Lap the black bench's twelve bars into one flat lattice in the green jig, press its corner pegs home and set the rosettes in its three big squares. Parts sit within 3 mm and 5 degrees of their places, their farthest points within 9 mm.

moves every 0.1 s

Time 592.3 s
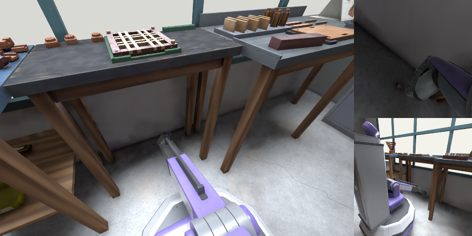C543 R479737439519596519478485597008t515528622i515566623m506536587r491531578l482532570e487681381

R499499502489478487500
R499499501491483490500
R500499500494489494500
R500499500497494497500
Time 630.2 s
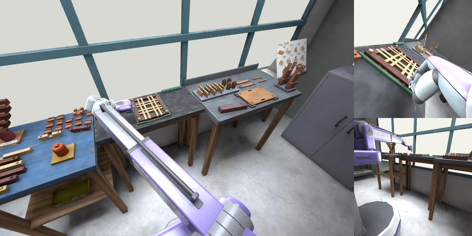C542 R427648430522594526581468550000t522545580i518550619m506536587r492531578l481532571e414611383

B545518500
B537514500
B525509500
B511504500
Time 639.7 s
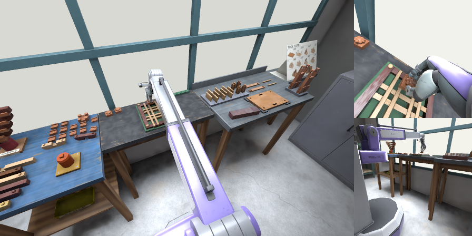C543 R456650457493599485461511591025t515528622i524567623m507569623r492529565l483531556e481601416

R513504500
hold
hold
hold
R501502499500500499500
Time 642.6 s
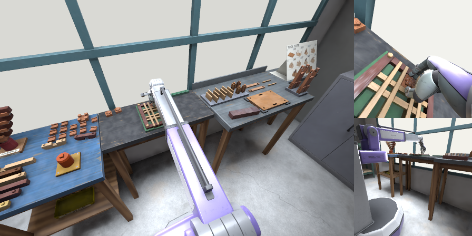C543 R459658456501600500461500592033t515524622i524572624m507573623r492528565l483531557e481610408

Rt500495500i500504500m500503500r499502509l500500506
Rm500500499l500500507
Rt500501500i500499500m500499500r499502508l500501510
Rt500501500r500501505
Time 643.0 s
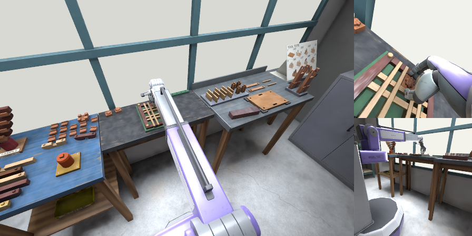C543 R459658456501600500461500592038t515521622i524574624m507574623r491530575l483532566e481610408

Rr500501503l500500502
Rr500501501l500500502
Rl500500502
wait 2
R501490500
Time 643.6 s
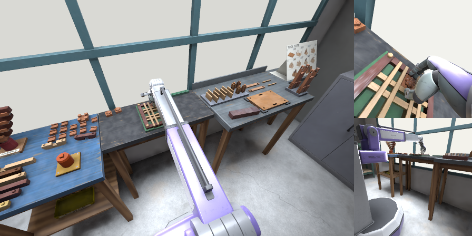C543 R459658456501600500461500592037t515522622i524574624m507574623r491532578l482532570e481610408

R498481499500499500500
R482482495500498500500
R464488492500497500500m500499500
R451494489500496500500
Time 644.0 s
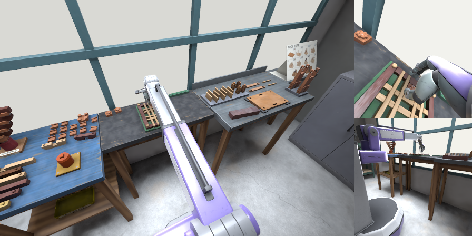C543 R452652455501600500459500591037t515522622i524574624m507574623r491532578l482532570e475605408

R445497488500495500500
R442499487500495500500
R441499488500494501500
R442499488500494501500
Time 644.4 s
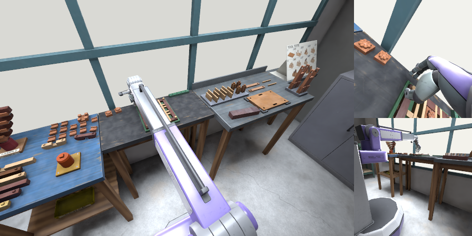C543 R428652450501600500452501588037t515522622i524574624m507573623r491532578l482532570e457604406

R443499488500495501500
R447500488500495501500
R453500489500496501500
R465502492500497501500
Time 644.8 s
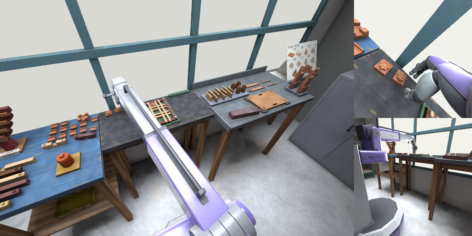C543 R404652445501600500446501584037t515522622i524574624m507573623r491532578l482532570e438604404

R478503495500498501500
R490502497
hold
R501499499
hold
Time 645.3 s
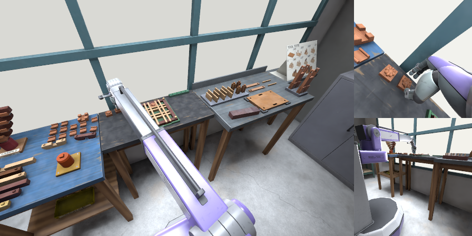C543 R400653444500600500445500584037t515522622i524574624m507573623r491532578l482532570e433605403

hold
R500502502
R499505504
R499510504501500500500
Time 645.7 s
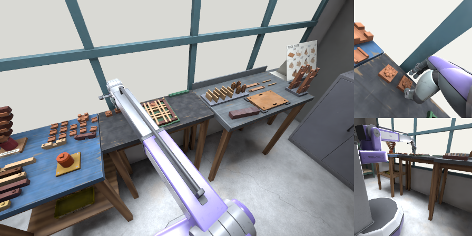C543 R399655445500600500445500584037t515522622i524574624m507573623r491532578l482532570e433607404

R500512502
R500512501
R501509500
hold
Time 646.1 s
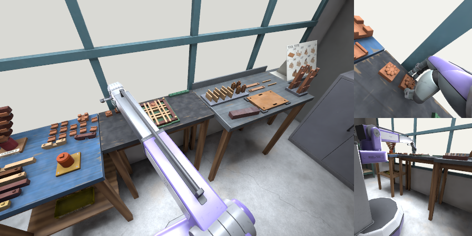C543 R399660446500600501445500584037t515522622i524574624m507573623r491532578l482532570e432611404

hold
R501499500
Rt500504500i500491500m500496500
Rt500505500i500489500m500494500
Rt500505500i500489499m500494500
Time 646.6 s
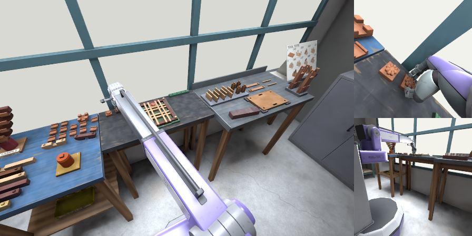C543 R399660446500600501445500584028t515524622i524567623m507569623r491532578l482532570e433612404

Rt500500499i500491499m500494500
Ri499497500m500494500
Rt500501500m500494500
Rt500502500m500493499
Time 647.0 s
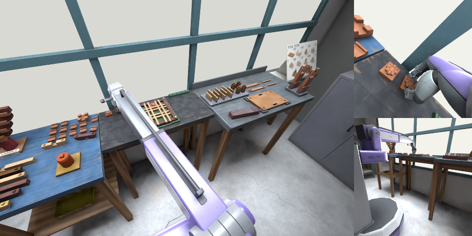C543 R399660446500600501445499584027t515521622i524563623m507564624r491532578l482532570e432611404

Rt501504499i500497499m500497498
Rt501510498i500494499m499496498r500499498l500500499
Rt501514497i499493499m499495498r500499496l501499496
hold
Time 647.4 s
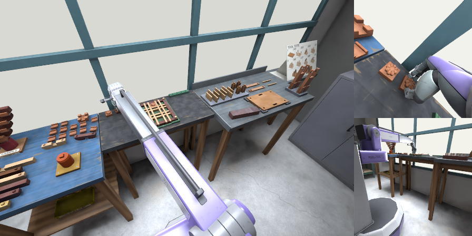C543 R399660446500600501445500584025t515522622i524562623m506563623r491531576l482531567e432612404

Rm500494498r500499496l502500496
Rt501513497r500499496l502500496
Rr500499496l501500496
Rr500499496l501499496
R501496499t501514497r500499496l500499496
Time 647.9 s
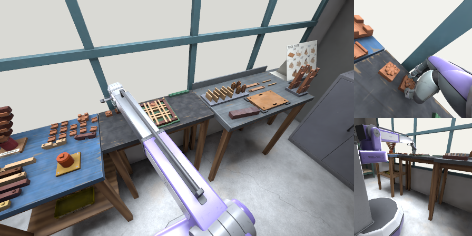C543 R399660446500600501445500584025t515522622i524562623m506563623r492530571l484531561e432612404

R501479499t501514496r500499496
R505463499499501500500r500499496l500500498
R526466498498503501500i499494498r500500496l500501498
R549482496497504502500r500500496
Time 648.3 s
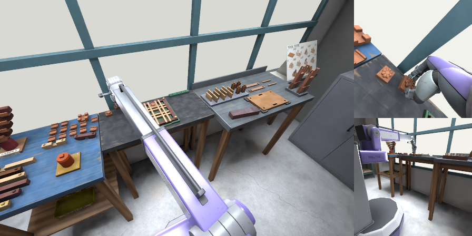C543 R403650446500600499447500585025t514523622i524562623m506563623r492529567l483530558e435602404

R563493495496505502500
R565497494495505501500m500493497r500500497
R566498494495506501500
R566499494495506501500
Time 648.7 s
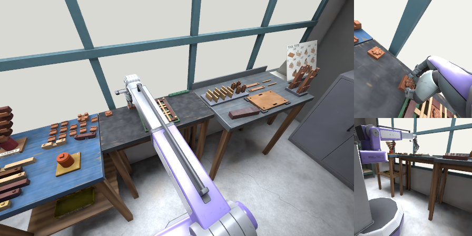C543 R428648443497600494453504588025t514523622i524562622m507564623r492529565l483531556e458601402

R566499495495506501500
R565499495495505501500
R562500495496505501500
R556502495496505500500
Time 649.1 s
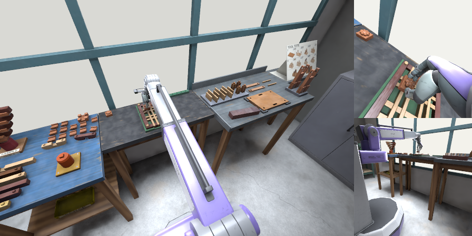C543 R454649441494599488460509591025t514523622i524562622m507564623r492529565l483531556e481601400

R542505496497504500500
R527507497498502500500
R514506498
hold
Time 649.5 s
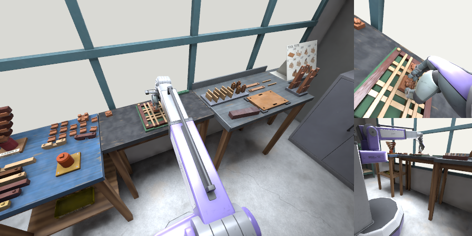C543 R467651440493599485463512592025t514523622i524562622m507564623r492529565l483531556e491603399

hold
hold
R500501500500501499500
R500503500
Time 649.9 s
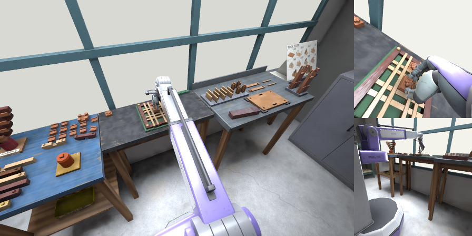C543 R466652440494599485464512592025t514523622i524562622m507564623r492529565l483531556e491603399

R501504500500500499500
R501503501
R502503502
R502502503
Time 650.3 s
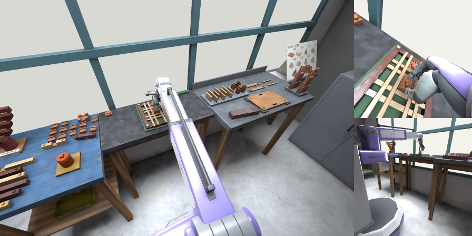C543 R467654441495599485464512592025t514523622i524562622m507564623r492529565l483531556e490604400

R502503501503500499500
R500503498505500498500
R499505494508500497500
R499505494510499496500
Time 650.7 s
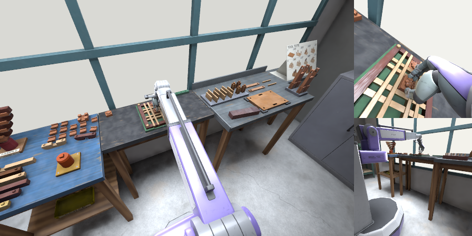C543 R467656440498600493464506593025t514523622i524562622m507564623r492529565l483531556e489606397

R499505494509499497500
R499504496506500498500
R500503498503500499500
hold
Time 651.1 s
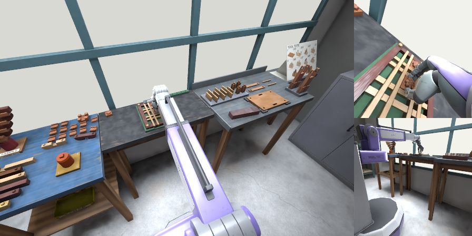C543 R466658439501600500463500593025t514523622i524562622m507564623r492529565l483531556e488610391

hold
hold
Rt501507499i500497500m499496499r500500499
Rt500499500i500499500m500499500r500500501
Ri500501500m500501500r499500500
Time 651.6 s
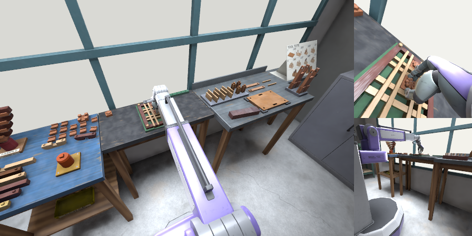C543 R466658439501600500463500593027t514522622i524563623m506564624r492529565l483531556e488610391

Ri500502500r500500499
Rt500499500i500501500m500501500r500500499
Ri500502500m500501500
Rt500495500i500507500m500506500r500500501
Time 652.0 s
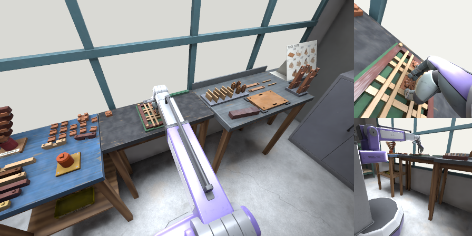C543 R466658439501600500463500593030t514521622i524565623m507566624r492529565l483531556e488610391

Rt500497500i500508500m500508499r500501506l500500502
Rt501499500r500501507l499500509
Rt501502500r499502509l500500510
Rt501503500i499502500r499502507l499501510
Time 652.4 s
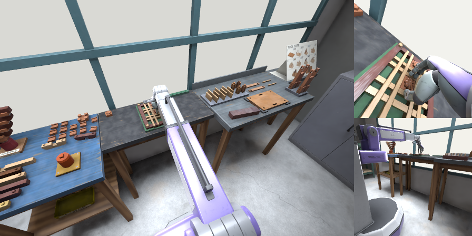C543 R466658439501600500463500593039t515519622i524572623m507573623r492530572l483531564e488610391

Rr500501503l500500505
Rr500501502l500501502
Rt500501500r500500501l500501502
Rl500501502
Rl500501502
hold
R501497499
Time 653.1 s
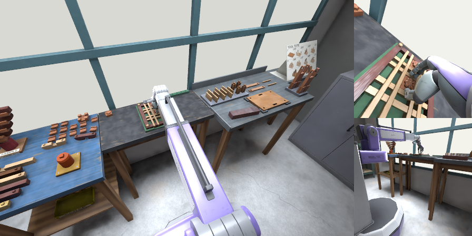C543 R466658439501600500463500593037t515521622i523574623m507574623r491531578l482532570e488610391

R501490499l500500501
R497483499
R480484499500499500500
R460489498500498500500
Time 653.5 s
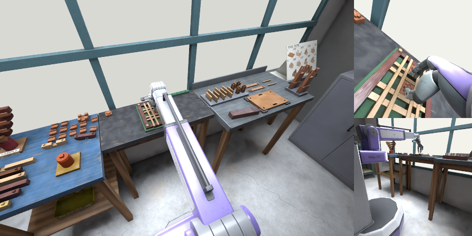C543 R463653439501600500463500593037t515521622i523574623m507574623r491531578l482532570e485606391

R445495497500497500500
R438498496500497500500
R436499496500497500500
R436499496500496501500
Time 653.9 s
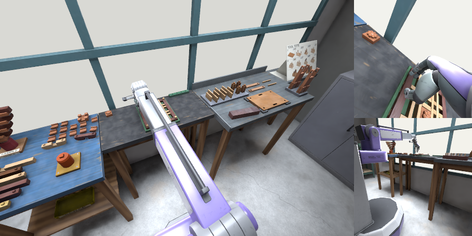C543 R436652438502600500459501591037t515521622i523574623m507574623r491531578l482532570e465604392

R436499496500496501500
R436499497500497501500
R436499497500497501500
R437499496500496501500
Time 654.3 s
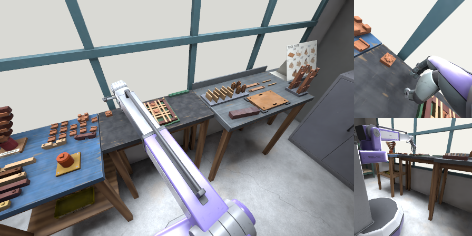C543 R409652437501600500454501589037t515521622i523574623m507574623r491531578l482532570e442604394

R441500496501496501500
R447500497501497501500
R459502497500498501500
R474503498500499501500
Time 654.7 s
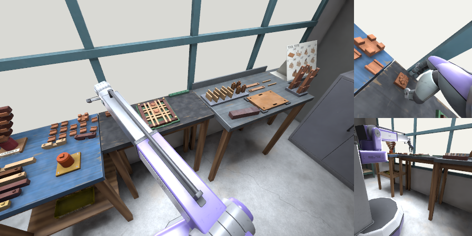C543 R389653436501600500451500587037t515521622i523574623m507574623r491531578l482532570e423605394

R488502499
hold
hold
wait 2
R500502501500499500500
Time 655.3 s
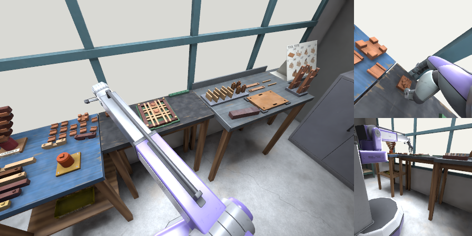C543 R387654436500600500451500587037t515521622i523574623m507574623r491531578l482532570e421606394

R499506503500498500500
R499510503
R500512502500499501500
R501511501500499501500
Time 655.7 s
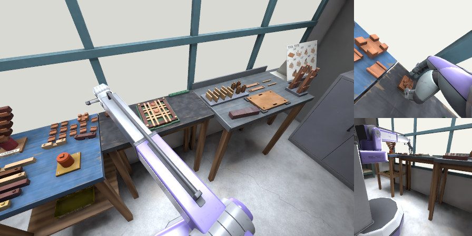C543 R386658437500600500449500586037t515521622i523574623m507574623r491531578l482532570e420609396

R501508500
hold
R501501499
Rt500502500i500497500m500499500
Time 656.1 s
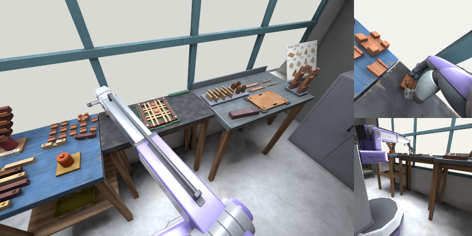C543 R386660437500600500448500586037t515521622i523574623m507574623r491531578l482532570e420611396

Rt500505500i500494500m500496500
Ri500494500
Rt500504500i500494500m500496500
Rt500499500i500493500m500496500
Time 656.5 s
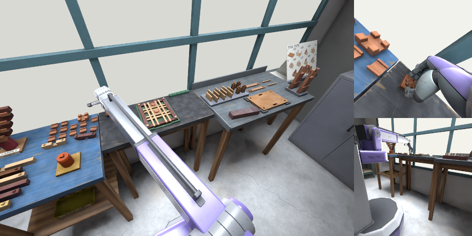C543 R386660437500600500448500586029t515525622i523568623m507570623r491531578l482532570e420612396

Ri500493499m500496500
Ri500497500m500496501
Rm500496500
Rm500495500
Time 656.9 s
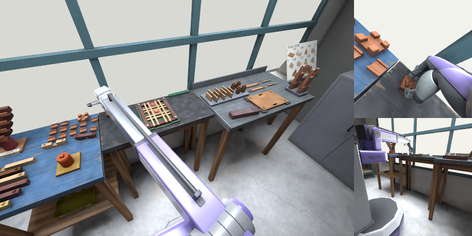C543 R386660437500600500448500586028t515522622i524565623m507566623r491531578l482532570e420612396

Rt500504499i500497499m500498499
Rt500510498i500495499m499497498r500499497l501500499
Rt501514497i499494499m499495498r500499496l501499496
Rt501514497i499494499m499494498r500499496l502499496
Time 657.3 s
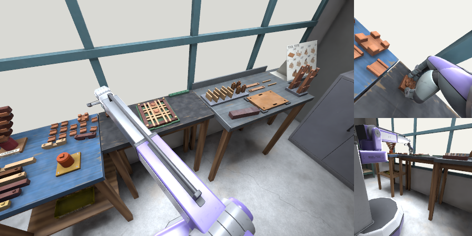C543 R386660437500600500448500586026t515523622i524563623m506565623r491531577l482532569e420612396

Ri499493499m500493498r500499496l502499496
R502499500r500499496l502500496
Rr500499496l501499496
Rr500499496l501499496
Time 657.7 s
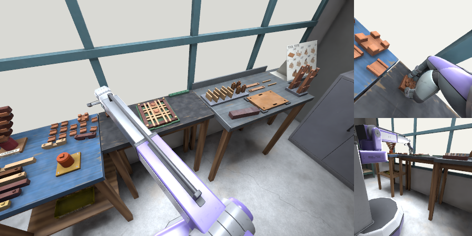C543 R386660437500600500448500586025t515524622i524562623m506565623r492530573l484531564e421612396

Rt501514496r500499496l500499496
R501488500
R501469500r500499496
R513462498499501500500r500499496l500501499
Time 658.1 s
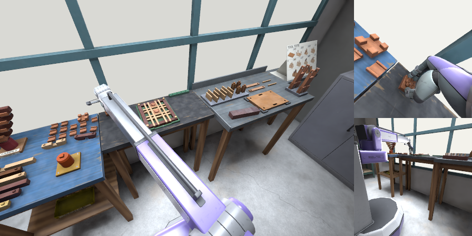C543 R386655437500600500448500586024t515524622i524562623m506565623r492528569l483530559e421607396

R536472494498502501500
R554487491497502501500
R562496490497502501500r500500497l501501499
R563498490497503501500
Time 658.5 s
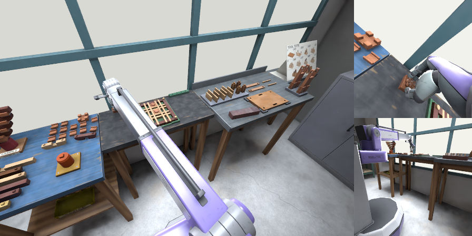C543 R404648434499600497451502587024t515524622i524562623m506565623r492528566l483531557e437601393

R562499490496503501500
R562499490496503501500
R563499490496503501500
R563498490496503500500
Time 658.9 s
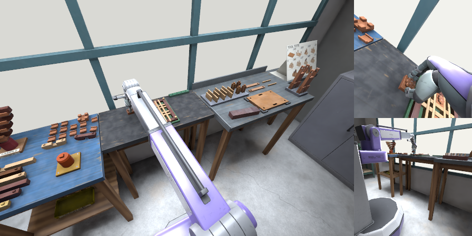C543 R426648430496600493454505589024t515524622i524562623m506565623r492528565l484531556e460601389

R562499490497502500500
R562499490497502500500
R563499490496503501500
R560499491496503501500
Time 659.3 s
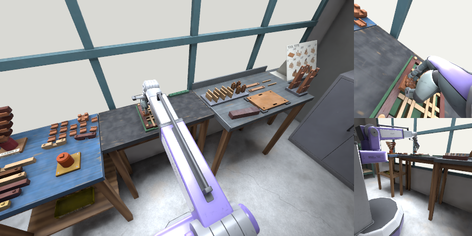C543 R452648426495599488457508590024t515524622i524562623m506565623r492528565l484531556e482601385

R555501491497502500500
R545503492497502500500
R532506495
R519507498499501499500
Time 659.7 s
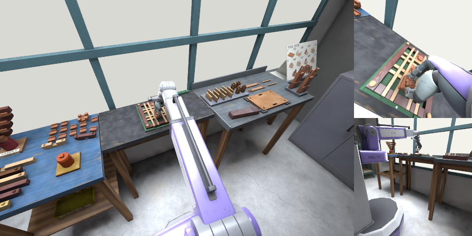C543 R472649423493599484460512591024t515524622i524562623m506565623r492528565l484531556e498602383

R508504499
hold
hold
R500502498500501500500
